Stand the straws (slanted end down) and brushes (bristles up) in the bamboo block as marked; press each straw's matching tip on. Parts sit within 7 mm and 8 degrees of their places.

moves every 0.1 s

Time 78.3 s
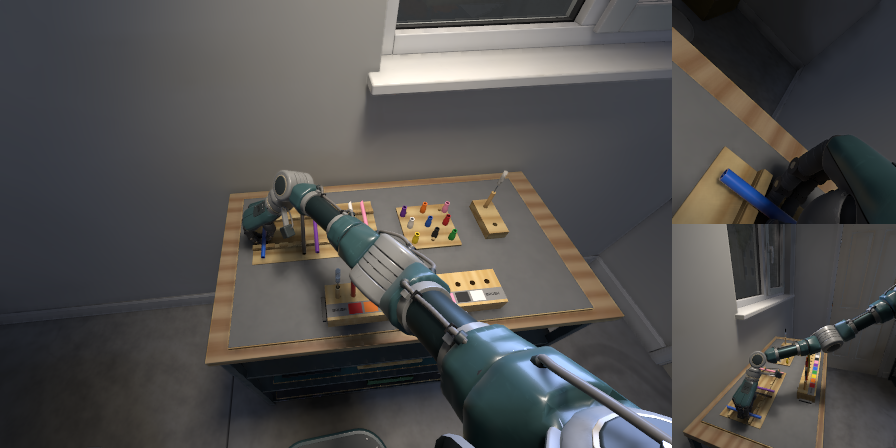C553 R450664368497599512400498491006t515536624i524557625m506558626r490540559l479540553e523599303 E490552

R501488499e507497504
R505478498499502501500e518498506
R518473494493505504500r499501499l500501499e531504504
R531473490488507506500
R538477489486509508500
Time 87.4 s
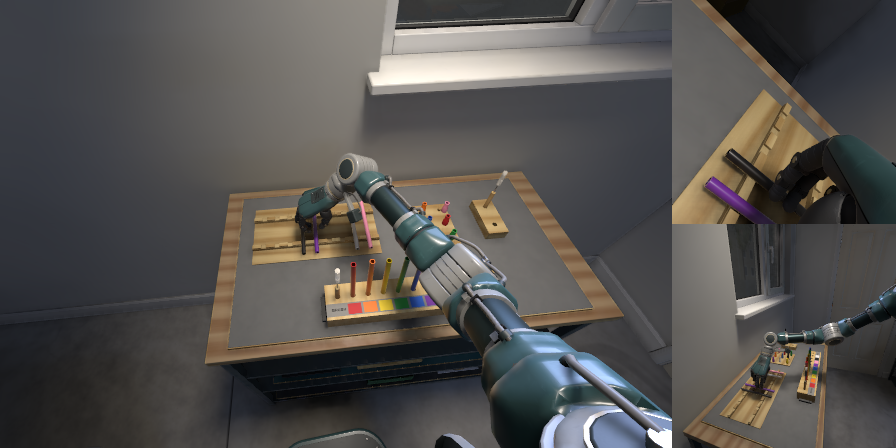C553 R486657373497599513401498490019t515530624i524564625m506563625r490541566l479539560e551604302 E490552

hold
hold
R500507499
R499514499500501500500
R499516498
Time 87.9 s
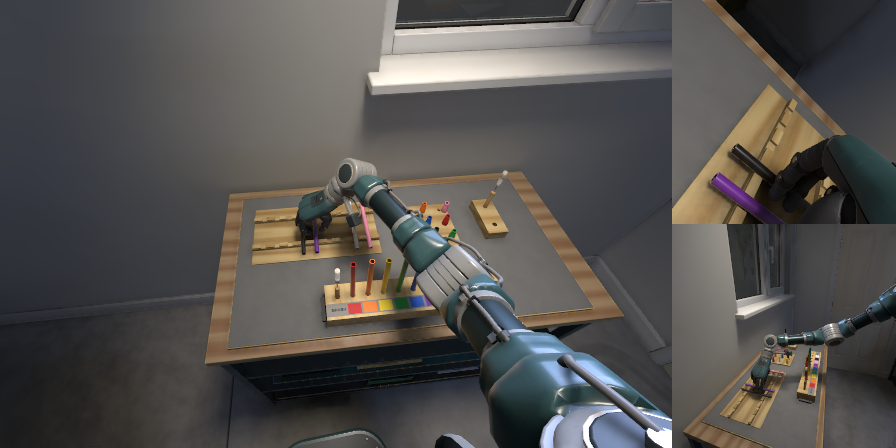C553 R486661373497599512400498491019t515530624i524564625m506563625r490541566l479539560e550605301 E490552

R499513498
R499508498
hold
R500501498m501502500
hold
Rt500503500i500498500m501499500
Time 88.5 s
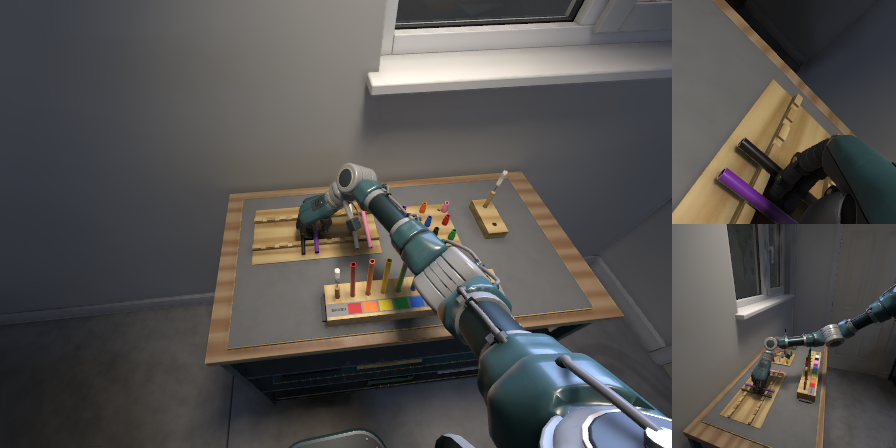C553 R486664373497599513400498491018t515530624i524564625m506562624r490541566l479539560e549605301 E490552

Rt500505500i500496500m500497501
hold
Rt500504500i500496500m500496500
Rt500504500i500496500m500495500
R499499499t500499500i500496500m500499500
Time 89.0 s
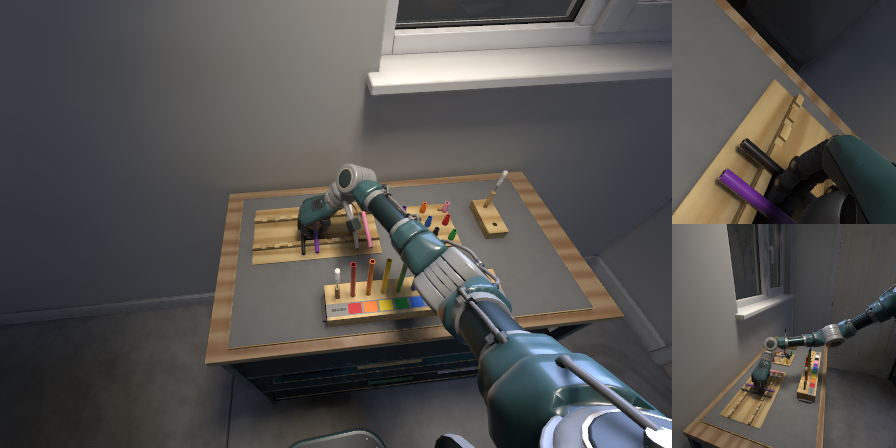C553 R486664373497599513400498491009t515534625i524558625m507558626r490541566l479539560e549605301 E490552

Rt500499500i500495500m500501500
Rt501506498i499499499m500498498
Rt501512497i499498499m500495498r500500498l500500498
Rt502516495i499496498m499493497r500500497l501500497
Rt501513496
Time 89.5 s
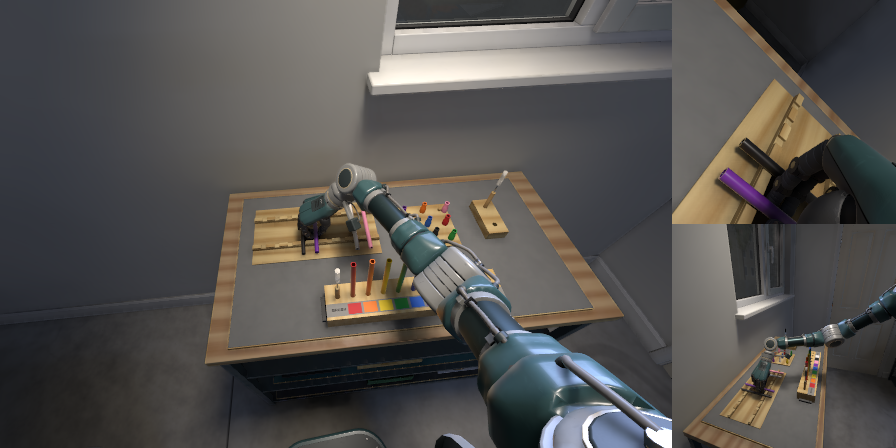C553 R486664373497599513400498491007t515536624i524558625m506558625r490541564l479539557e549605301 E490552

Ri499494498r500500497l501501497
Rr500500497
Rl500500498
Rr500500497l500500498
R500497499
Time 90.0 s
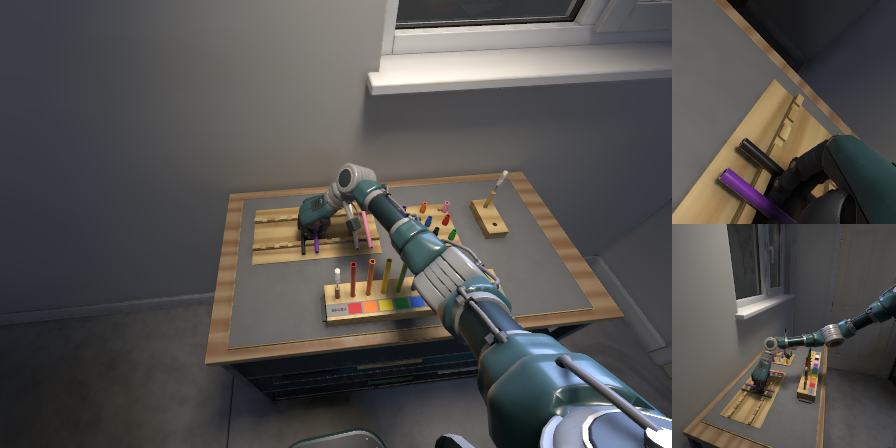C553 R486664373497599513400498491007t515536624i524558625m506558625r490541560l479540554e549605301 E490552

R501488498500501501500r500501497l500501498
R503478497498502501500
R512473493493504504500
R522473490489507506500r499501498l500501498
R527477488486509508500
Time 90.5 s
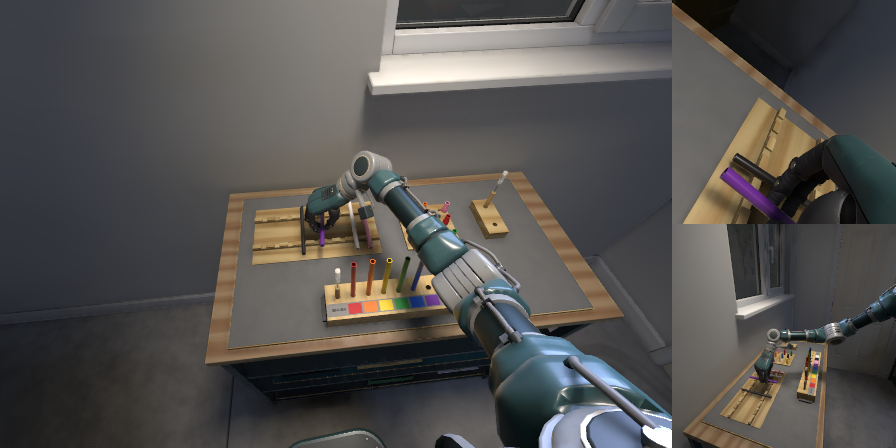C553 R493652370491600502400491499007t515536624i524558625m506557625r490542557l478541551e556605300 E490552

R528481488485510508500
R528484488485510508500
R528485488485509508500
R529486488485509508500
R530486489485510508500
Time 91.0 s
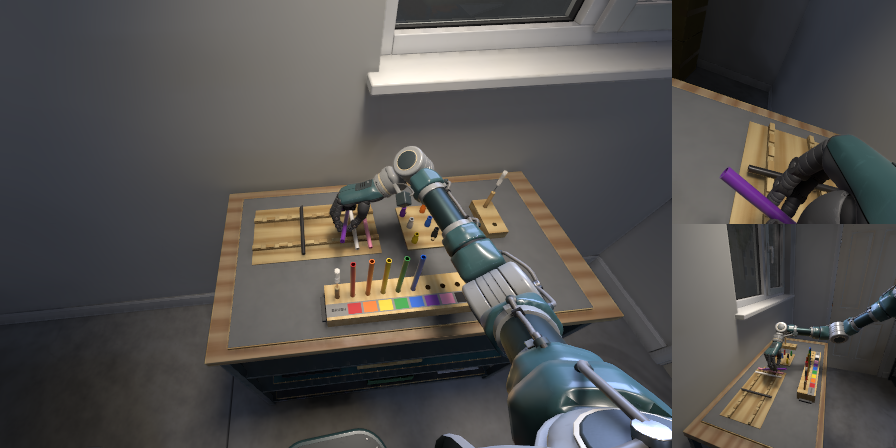C553 R508644364473594478405478521007t515536624i524558625m506557625r490542556l478542551e567606295 E490552

R530487489485510508500e521498492
R530488488485509508500
R531488488485509508500
R530489488485509508500
R529490488485509508500
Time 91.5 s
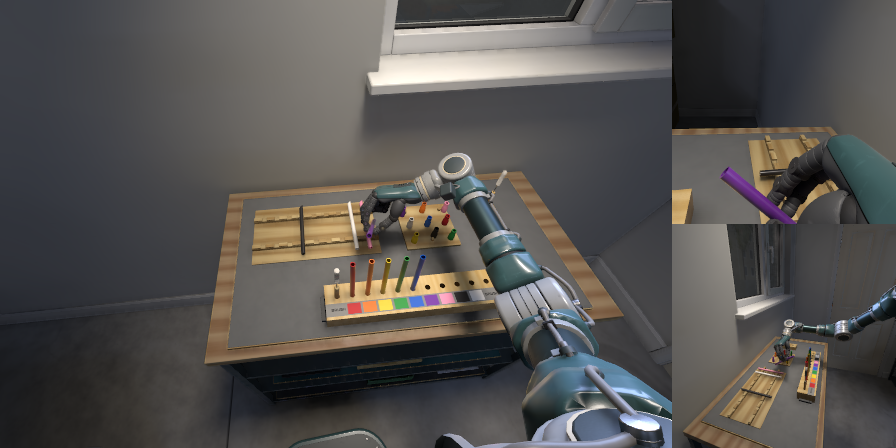C553 R524638358454579459414473544007t515536624i524558625m506557625r490542556l478542551e578606289 E490552

R528491487485510508500
R528491486485510507500
R528491485485509508500
R527492485485509508500
R525493484485509508500
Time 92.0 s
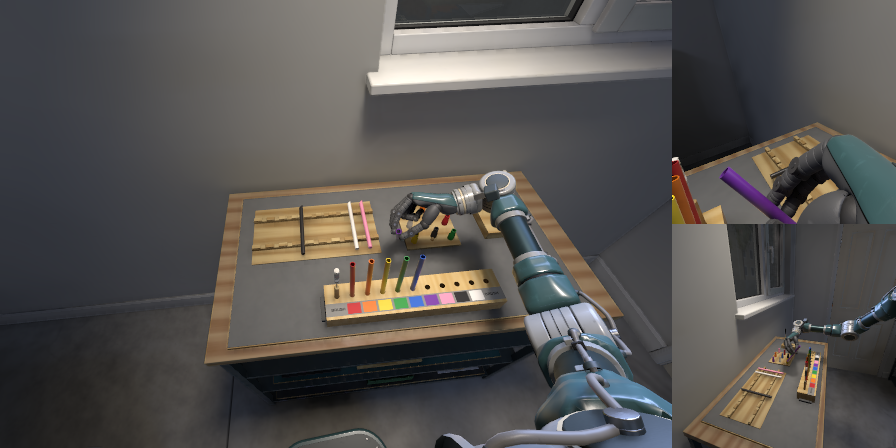C553 R539633350435558450428476565007t515536624i524558625m506557625r490542556l478542551e586608280 E490552

R523493482485509508500
R523494481485509508500
R522494480485509508500
R520494479485509508500
R518495477485510508500
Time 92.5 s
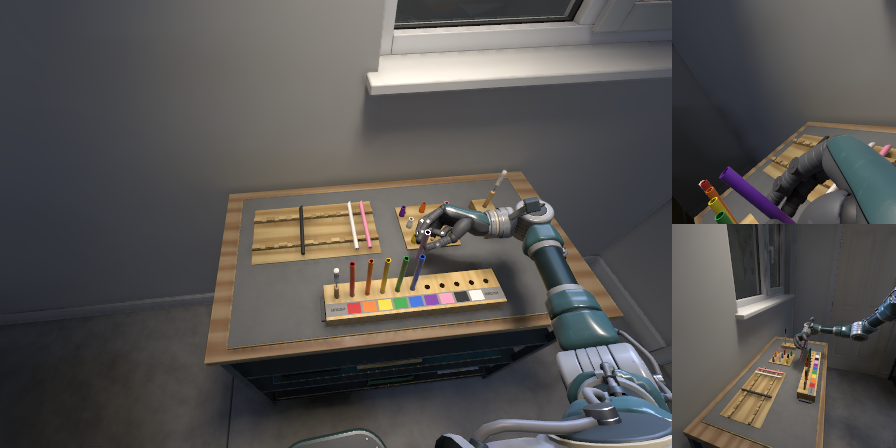C553 R551629340420532450444487582007t515536624i524558625m506557625r490542556l478542551e594610267 E490552

R516496476485509508500
R513497477487508507500
R511499480489507506500
R507504485492505505500t500512496r500501500
R504507491495503503500
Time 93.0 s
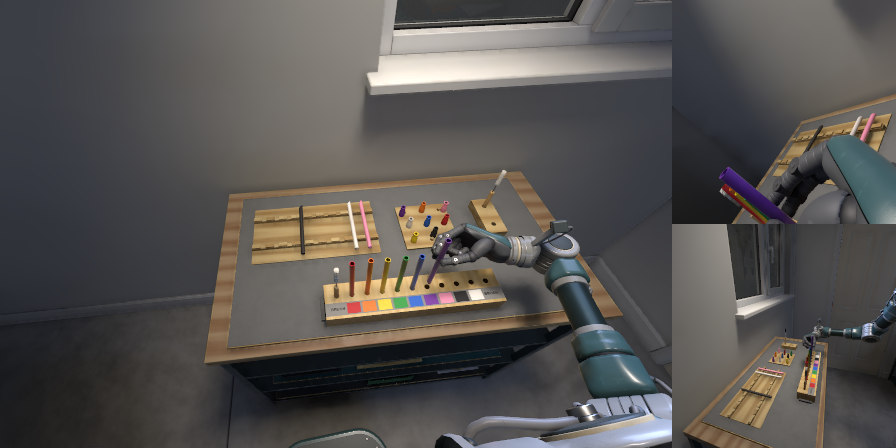C553 R557629331411512456456498590007t515536624i524558625m506557625r490542556l478542551e598611252 E490552

R501506495497502501500
hold
hold
hold
R499504501501499500500
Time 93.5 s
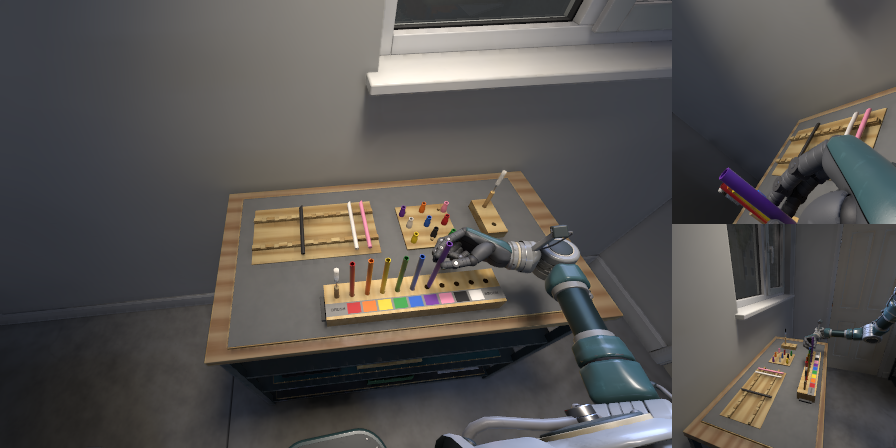C553 R558630331410511457457500590007t514536624i524558625m506557625r490543556l478542551e598612250 E490552

R498508502502499500500
R498509501
R499508499
hold
hold
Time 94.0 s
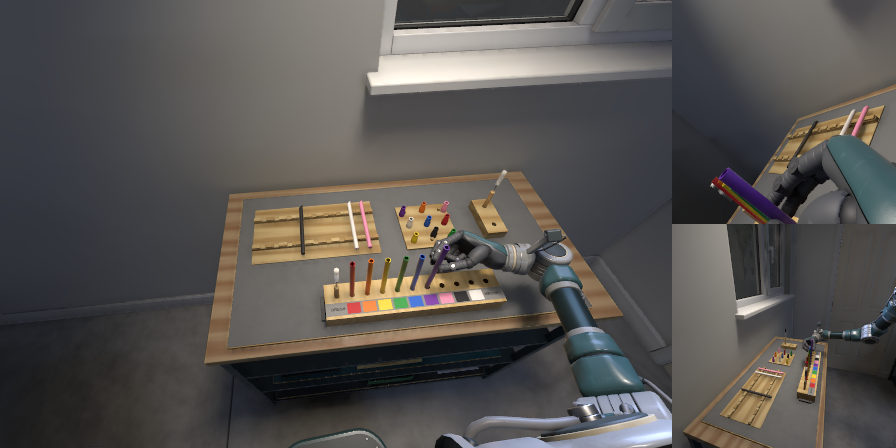C553 R557634331411512457456498590007t514536624i524558625m506557625r490543556l478542551e596613252 E490552

hold
R499503498501500499500
R500508498
R500512498
R499514498
R499514498500500499500
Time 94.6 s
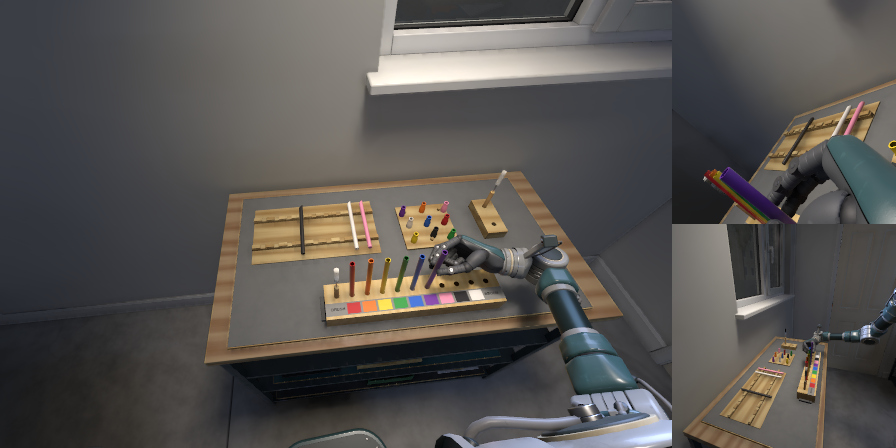C553 R557639331411513457456498590007t514536624i524558625m506557625r490543556l478542551e595614253 E490552

R499511498
R499506499
hold
hold
hold
Rt500506499i499497499m500497499
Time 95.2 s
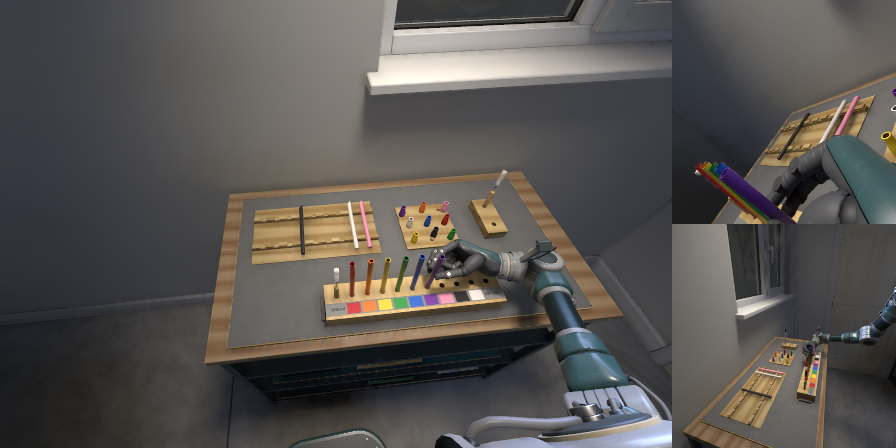C553 R557642331411513457456498590007t514536624i524558625m506557625r490543556l478542551e594614254 E490552

R499499500t501500500i500499500m500499500
Rt500499500i500501500m500501500
R498500500t500499500i500502500m500502500
R498500500t500499500i500503500m500503500
R500499501t500498500i500503500m500503500
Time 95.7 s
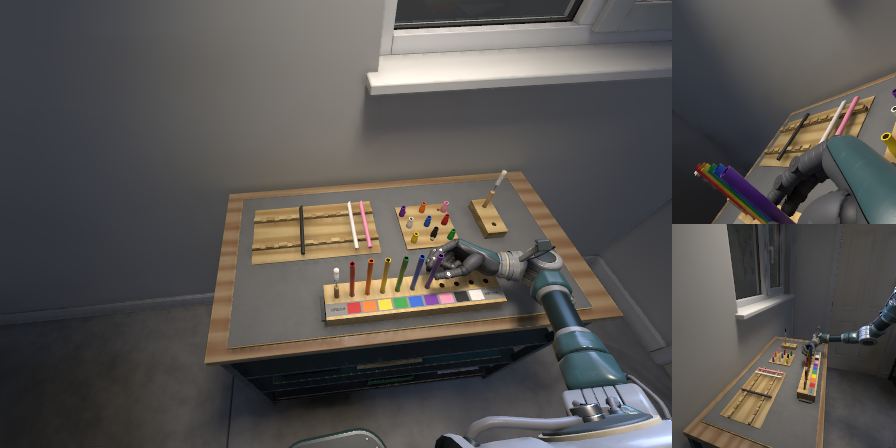C553 R557642332411513457456498590011t515534625i524560625m506560625r490543556l478542551e594614255 E490552

R507495505t500497500i500503500m500503500
R514491511501499499500r500500503l500498504
R510490516506496497500i500502500m500502500r500499504l500499503
R500492519511493494500r500498507l501498506
R491495518514491492500r500499504l501499503
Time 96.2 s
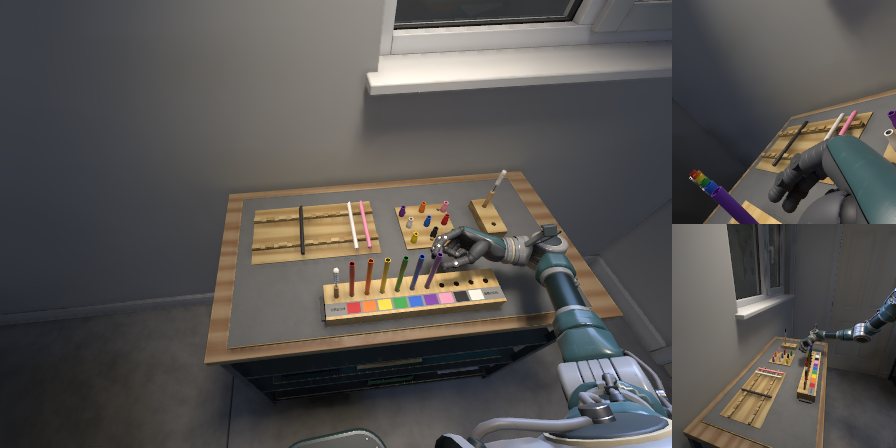C553 R561640337413518454453495588017t514531625i524563625m506563625r490542559l478540554e593611265 E490552

R486498515515490492500r500501503l500500502
R484499514515490492500r500500502l500500502e494492524
R484499514515491492500r500500502e494491523
R484500513515491492500t501499500
R483501513515491492500r500499501l501500502
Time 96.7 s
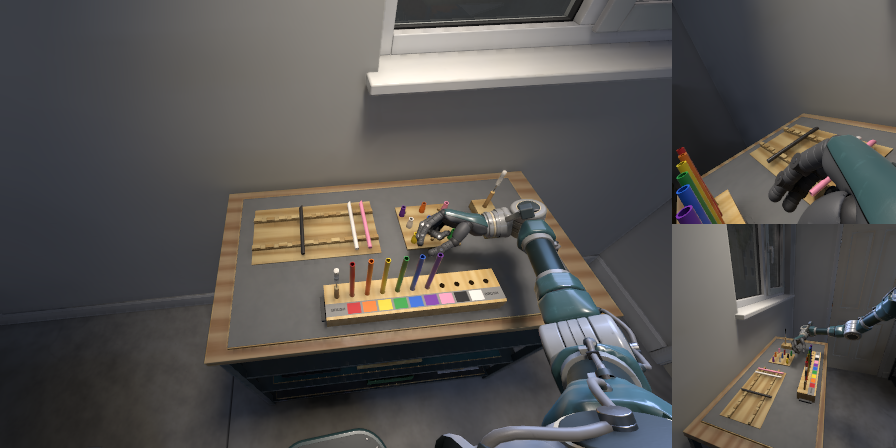C553 R553640347428547449435480573018t515531625i524564625m506563625r490541564l478539558e590607277 E490552

R483501513515490492500r500499501
R483501514515490492500
R483502513515491492500r500500501
R483502513515491492500
R483503513515490492500
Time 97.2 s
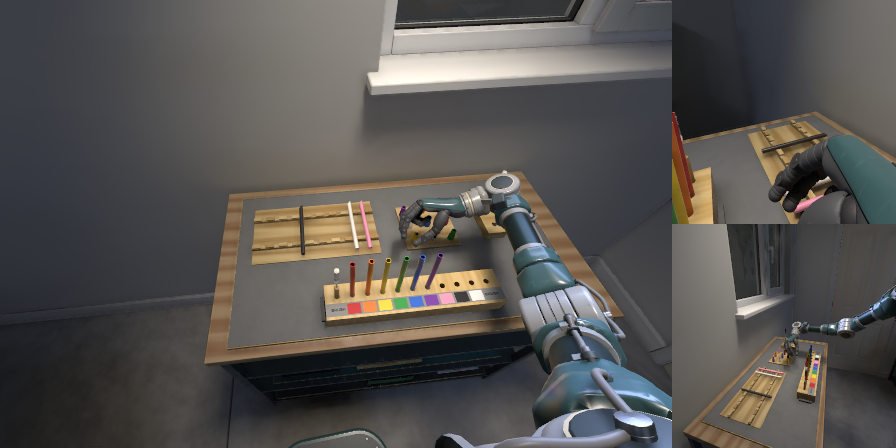C553 R545642355446570454420473553019t515530625i524564625m506563625r490541566l479539560e584604286 E490552

R483503513515490492500
R483504512515491492500
R483505511515491492500
R483505512516491492500
R483506512515491492500
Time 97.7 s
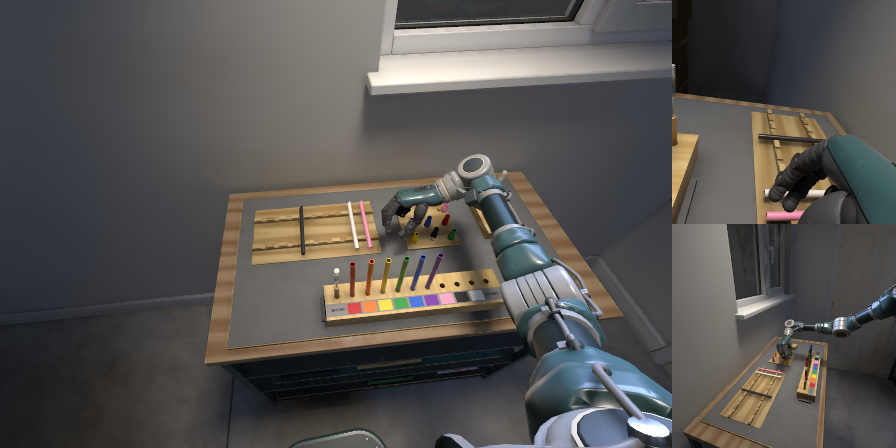C553 R537646362465588468408474531019t515530625i524564625m506563625r490541566l479539560e579602292 E490552

R483507512515490492500
R483508512515490492500
R483509512515491492500
R483510511515491492500
R484510511515490492500
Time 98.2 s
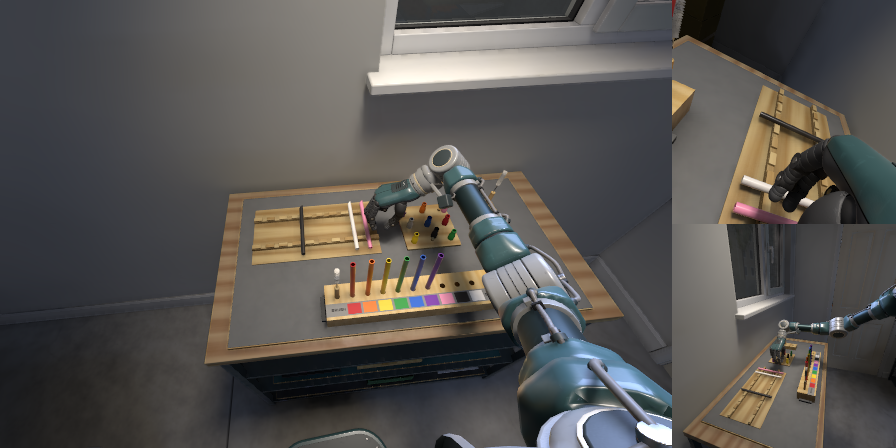C553 R529651370483598490402484508019t515530625i524564625m506563625r490541566l479539560e573602297 E490552

R484511511515491492500
R486510510514492493500
R487508508512493494500
R490506506509494495500
R493504504506496497500
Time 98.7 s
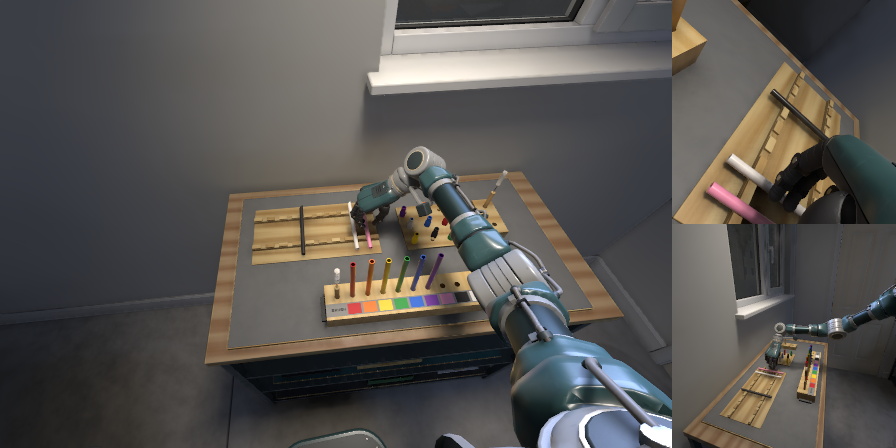C553 R523656377496599511400497491019t515530625i524564625m506563625r490541566l479539560e569602298 E490552

R496502501
hold
hold
R500507498
R501515498500501499500
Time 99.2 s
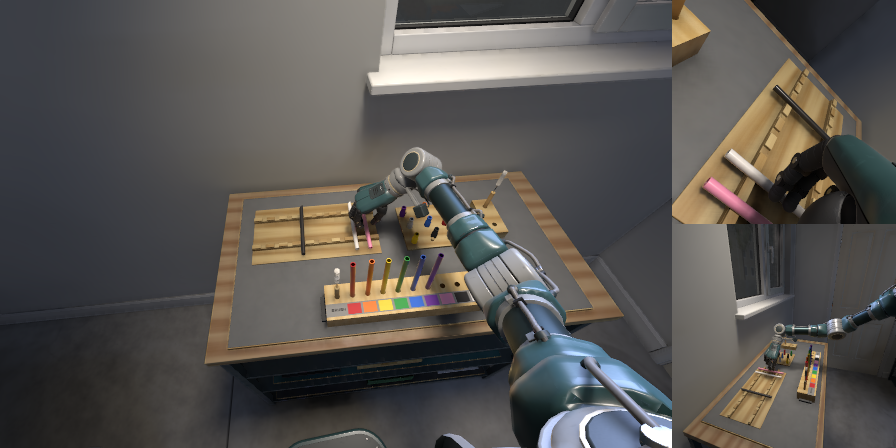C553 R522657378496599513401498490019t515530625i524564625m506563625r490541566l479539560e568602298 E490552

R500517498
R499513499
R500507499
R500502498
hold
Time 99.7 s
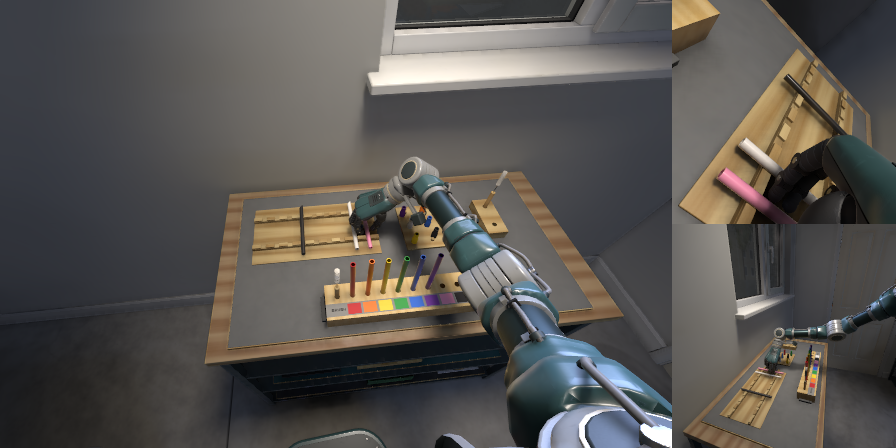C553 R522664377497599513400498491018t515530625i524564625m506563625r490541566l479539560e566603298 E490552

R499500498
Rt500504500i500497500m501498501
Rt500506500i500495500m500496500
Ri500495500m500495500
Rt500506500i500495500m500495500
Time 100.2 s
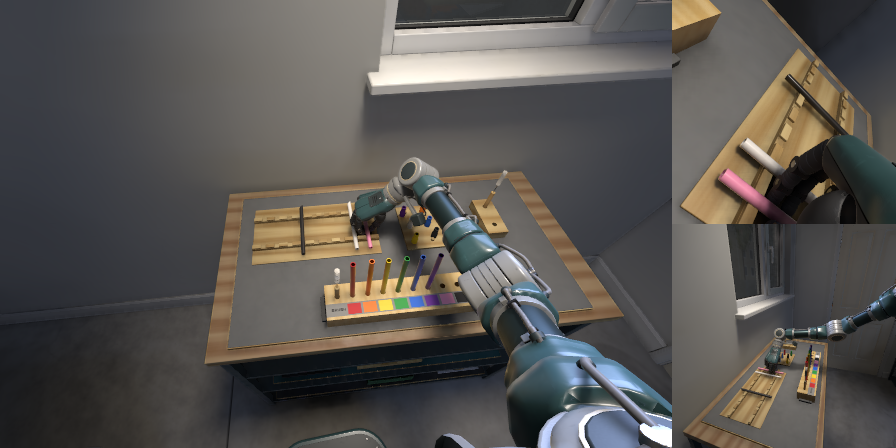C553 R522664377497599513400499491009t515535625i524559626m506559625r490541566l479539560e566604298 E490552

Rt500501500i500495500m500498500
Rt500503499i500499499
Rt500508497i499497498m500497498r500500499l500500499
Rt501513496i499495498m500495498r500500497l500500497
Rt501514495i499494498m500494497
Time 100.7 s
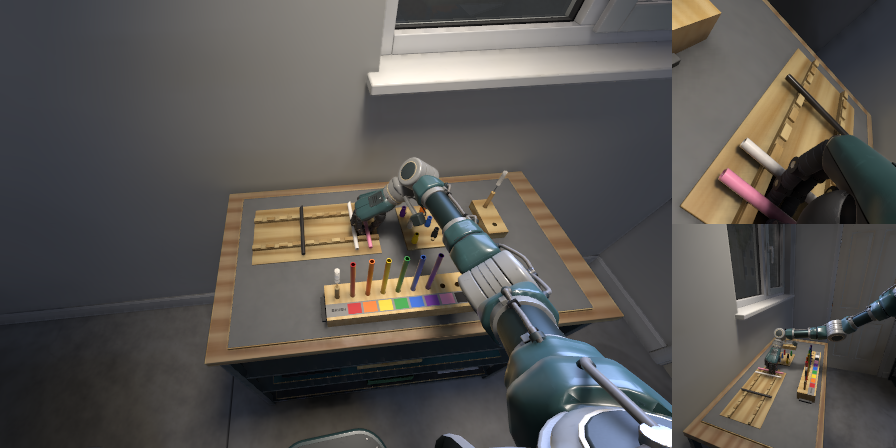C553 R522664377497599513400499491007t515536624i524558625m507558625r490541564l479539558e566604298 E490552

Rr500500497l501500497
Ri498493498m499493497r500500497l501501497
hold
Rr500500497l500500498
R499497499l500500498
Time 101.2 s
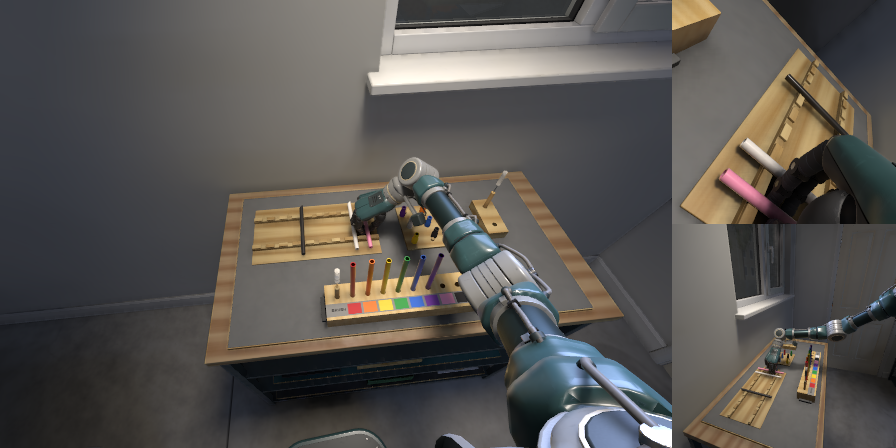C553 R522664377497599513400499491006t515536624i523558626m506558625r490540560l479540554e566604298 E490552

R500488498r500501497l500500498
R502477497498501501500
R507472492493505504500r500501498l500501498
R512473488489508507500
R515478484486509508500
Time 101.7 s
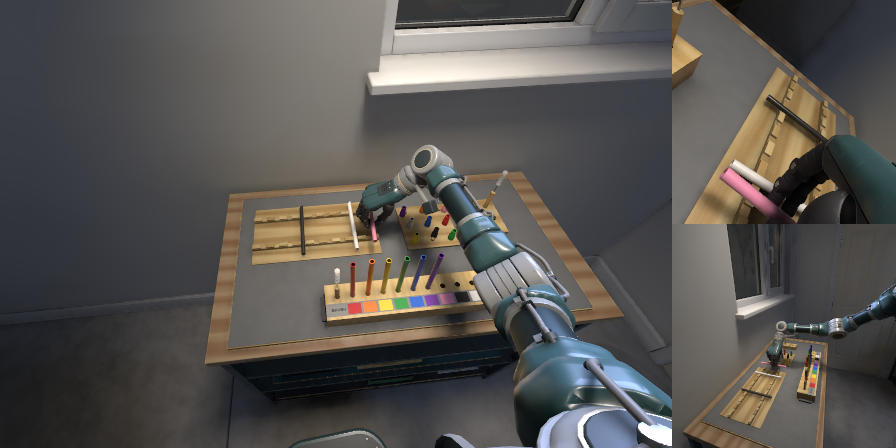C553 R525654374492600505400492497006t515536624i523558626m506558625r490541557l478541552e571602297 E490552

R516481484485509508500r499501499l500501499e515495497
R515483484485510508500
R515484484485510508500
R516486484485509508500
R516487484485509508500
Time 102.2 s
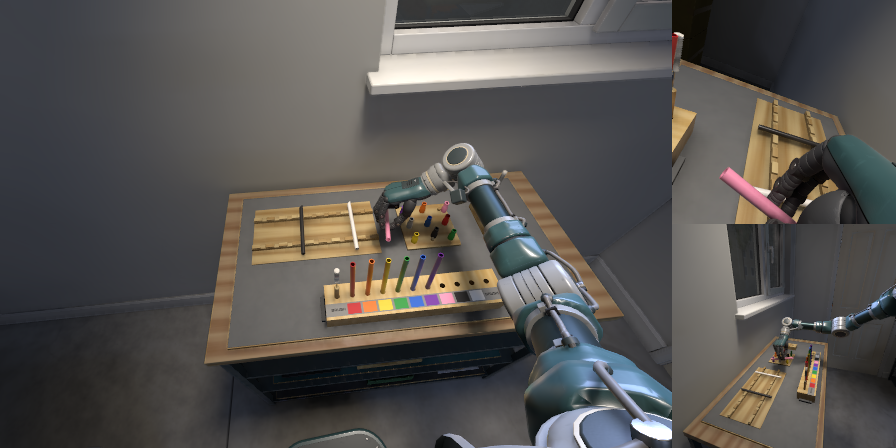C553 R533645366476595480404479518006t515536624i523558626m506558625r490542556l478542551e579602293 E490552

R516487484485510508500
R516487483485510508500
R516488483485509508500
R516489483485509508500
R516490484485509508500
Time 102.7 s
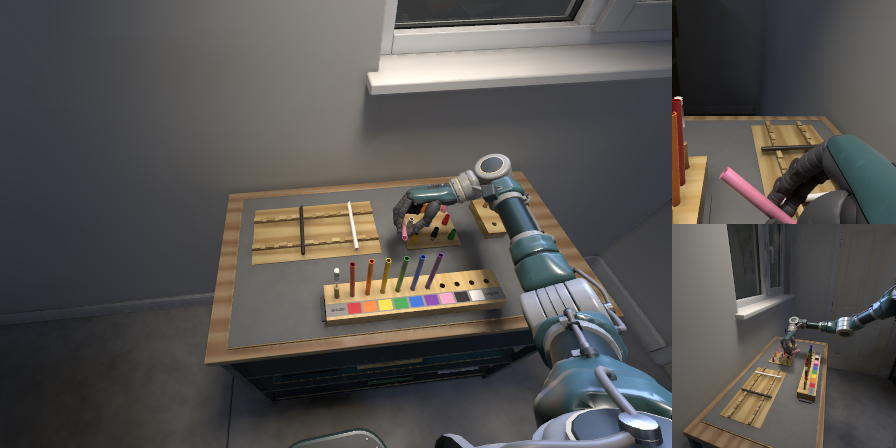C553 R543638356454579459414473543006t515536624i523558626m506558625r490542556l478542551e585603287 E490552

R515491483485509508500
R516491483485510508500
R516491483485510508500
R516492483485509507500
R515493482485509508500
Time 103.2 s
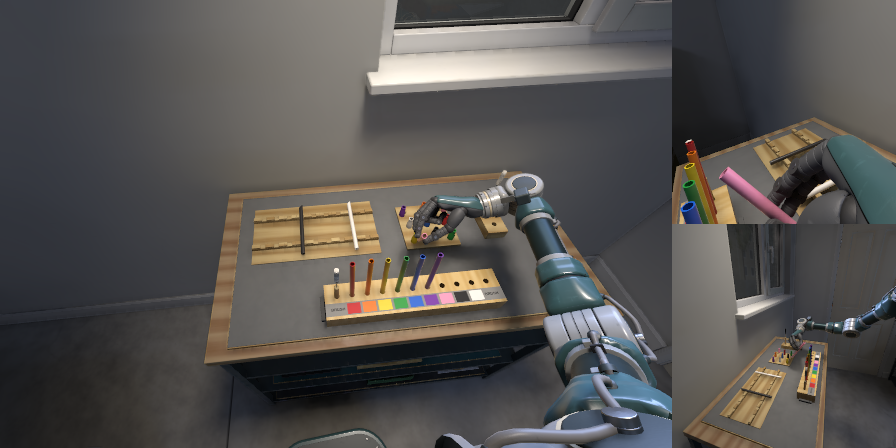C553 R551633347436558450427476565006t515536624i523558626m506558625r490542556l478542551e591605278 E490552

R515494482485509508500
R515494482485510508500
R515494482485510508500
R515495482485509508500
R516495482485509508500
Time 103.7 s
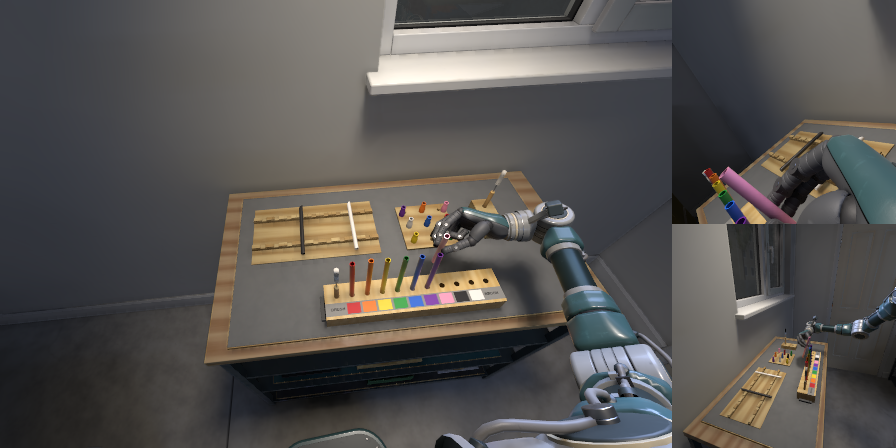C553 R560629339420532450444487581006t515536624i523558626m506558625r490542556l478542551e597607266 E490552

R515495482485509508500
R513496483487508507500
R511499486489507506500
R508504489492505504500
R504507493495503503500
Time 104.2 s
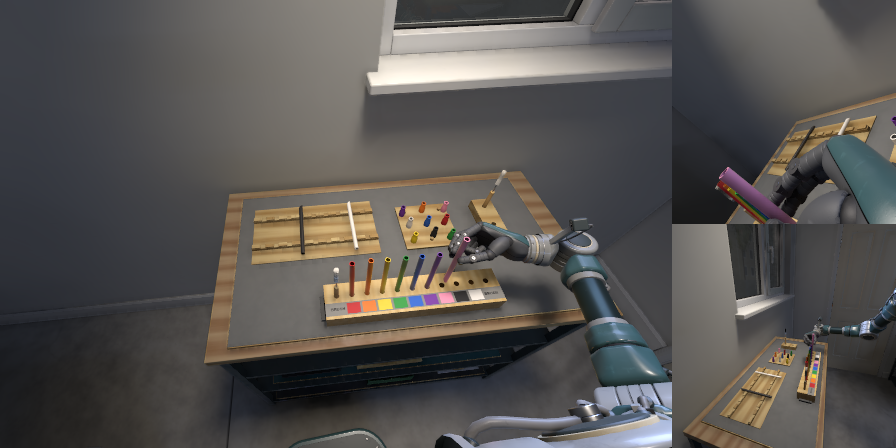C553 R566629332411513456455499590006t515536624i523558626m506558625r490542556l478542551e600608255 E490552

R501505496
hold
R499500498500500500500
hold
hold
R499499499
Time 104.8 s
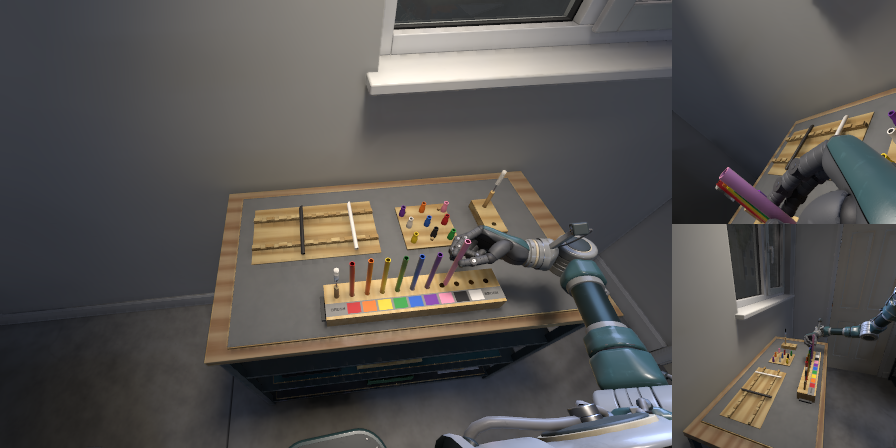C553 R567630331411511456456499590006t515536624i523558626m506558625r490542556l478542551e600609254 E490552

R499502500
R498507501501500501500
R497510501
R498509500501500501500
R499505498
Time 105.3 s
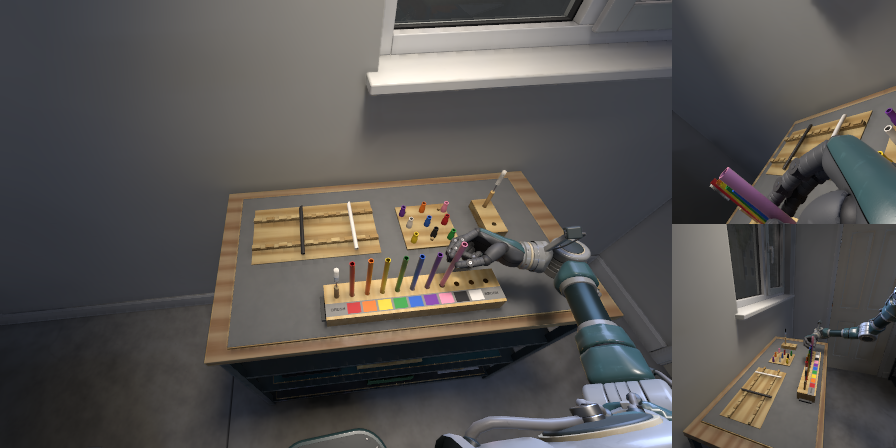C553 R566633332411511457456498590006t515536624i523558626m506558625r490542556l478542551e598610256 E490552

hold
hold
R499499499
hold
R499501499
R500505498
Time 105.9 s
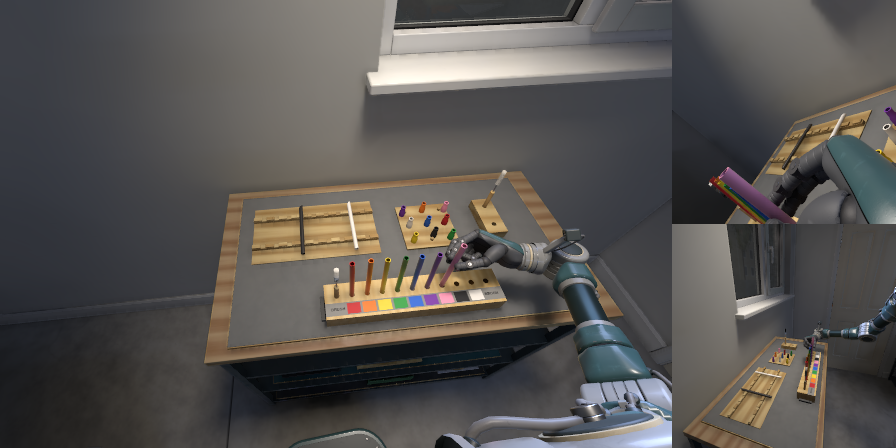C553 R566634332411511457456498590006t515536624i523558626m506558625r490542556l478542551e598610256 E490552

R500510497
R500514498
R499514498
R499513498t501512496r500501500
R499508499
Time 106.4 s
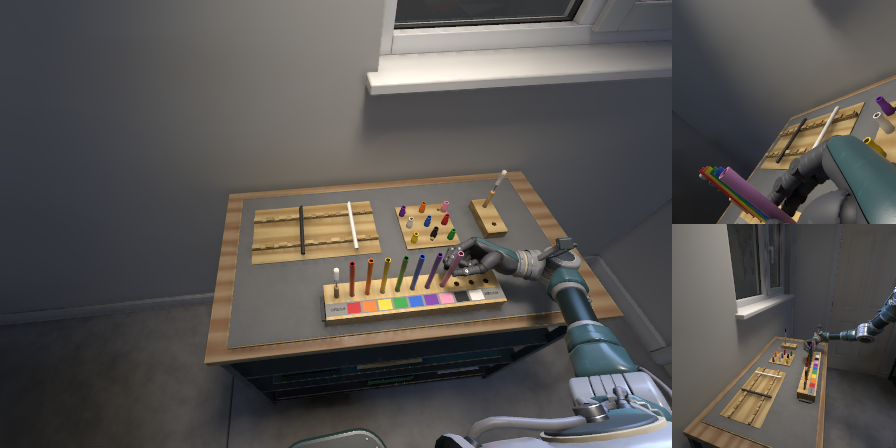C553 R566641332411511457456498590006t515536624i523558626m506558625r490542556l478542551e595612259 E490552

R499503499
hold
hold
Rt501509497i500495498m500495498
R498500500t500503499i500498499m500498499
